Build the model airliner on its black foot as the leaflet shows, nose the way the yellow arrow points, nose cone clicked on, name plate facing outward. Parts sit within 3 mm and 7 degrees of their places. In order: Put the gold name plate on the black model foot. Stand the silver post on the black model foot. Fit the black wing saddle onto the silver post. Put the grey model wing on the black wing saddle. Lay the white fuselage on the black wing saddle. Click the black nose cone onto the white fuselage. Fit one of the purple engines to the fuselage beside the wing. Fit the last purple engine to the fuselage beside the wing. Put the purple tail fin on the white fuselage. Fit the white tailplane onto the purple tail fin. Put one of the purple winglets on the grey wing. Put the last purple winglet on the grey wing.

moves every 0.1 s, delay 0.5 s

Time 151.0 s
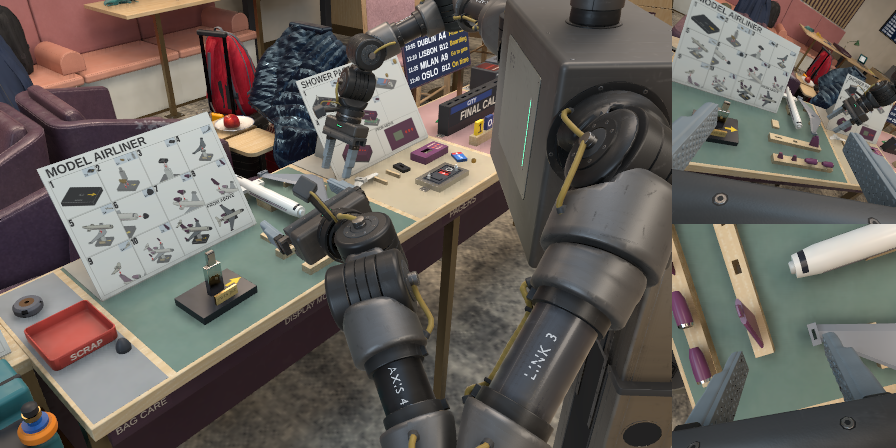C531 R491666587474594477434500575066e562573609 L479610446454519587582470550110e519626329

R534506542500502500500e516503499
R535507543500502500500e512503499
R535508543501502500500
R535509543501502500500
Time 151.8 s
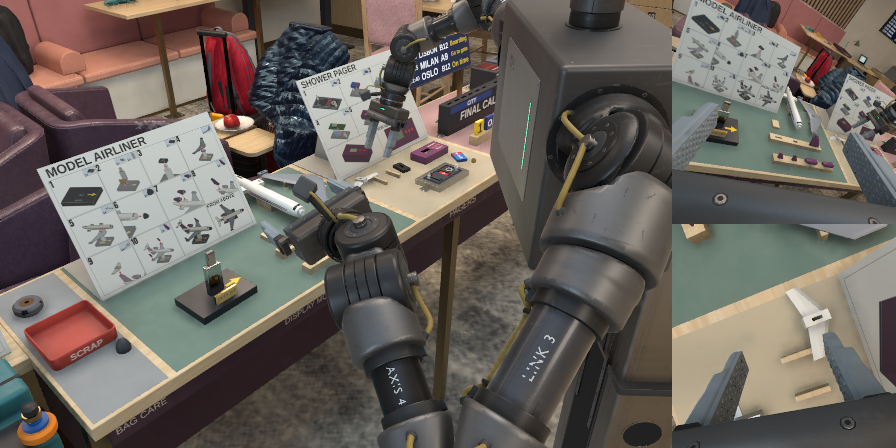C531 R519671625472593478439500579066e583573610 L479610446454519587582470550110e518627329

R511510513
hold
hold
hold
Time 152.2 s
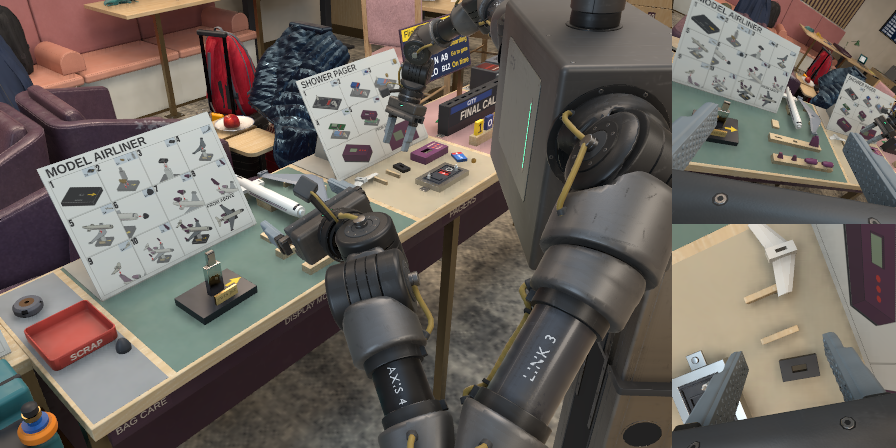C531 R532676643472594479440500580066e581574610 L479610446454519587582470550110e518627329

R500511499500501500500
R500523498500502500500
R500529498
R501528499
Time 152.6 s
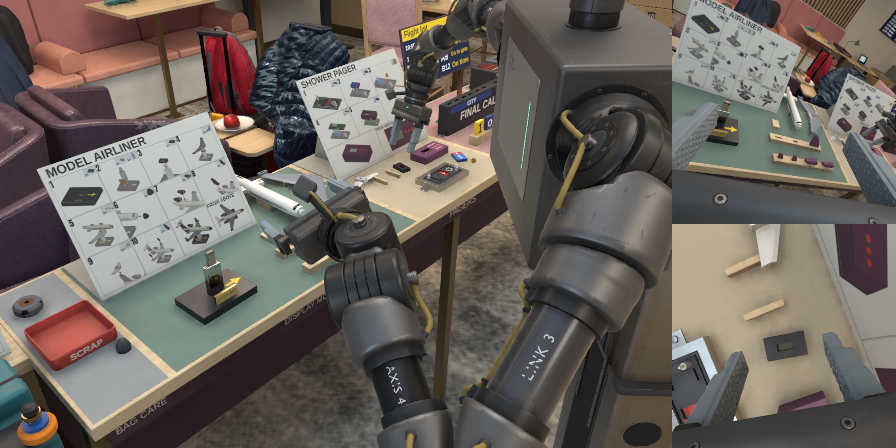C531 R536679648472594479440500580066e577577610 L479610446454519587582470550110e518627329

R501523499
R500517499
R500509499
hold
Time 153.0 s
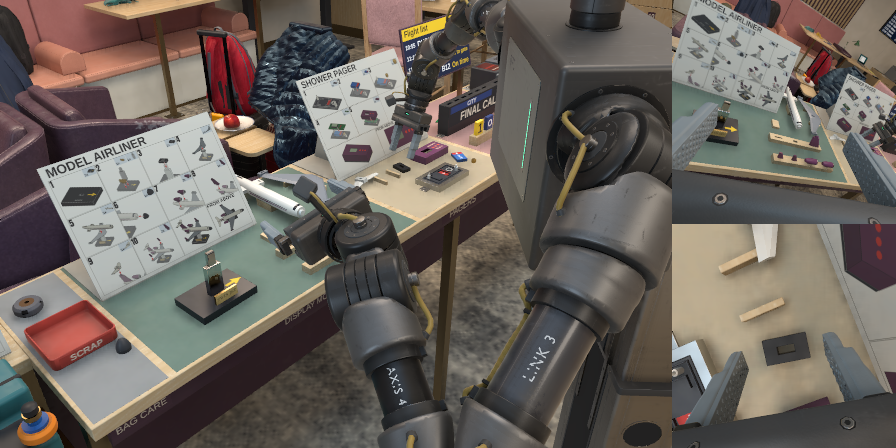C531 R536685648472594479442500581066e575578610 L479610445454519587582470550110e518627329

hold
R500499500500500501460
R500499500500500501460
R500500500500500500460
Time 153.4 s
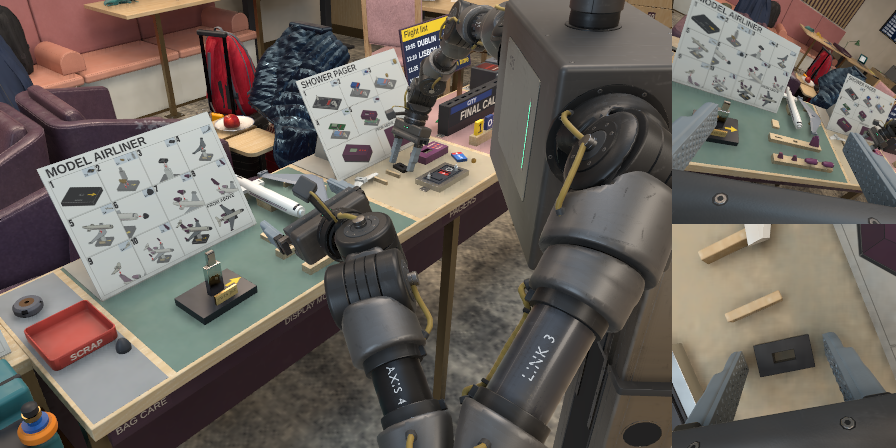C531 R536694647472594479442501581066e570585609 L479610446454519587582470550110e518627329

hold
R500500500500500500460
R500500500500500500490
R500498500500500500490
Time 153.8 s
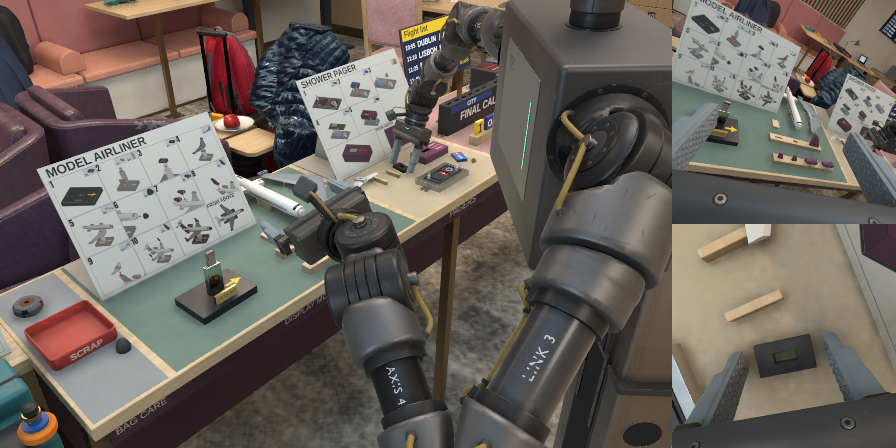C531 R536694647471593479442500581066e570586609 L479610446454519587582470550110e518627329

R499489499500500500490
R497479496501502500500
R490470486500504500500
R482465475499506500500
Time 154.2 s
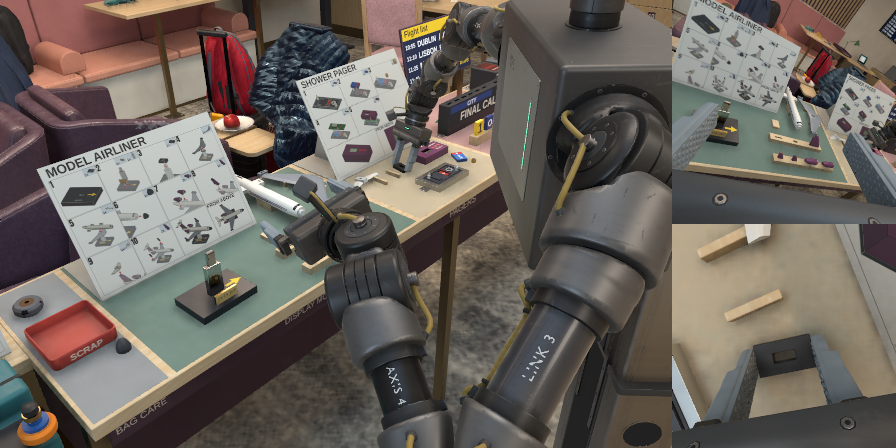C531 R536694647471593479442500581047e570586609 L479610446454519587582470550110e518627329

R476467466499507499500
R471472461500508499500e524485498 Le500499500
R468478459500509500500
R468482459499510500500
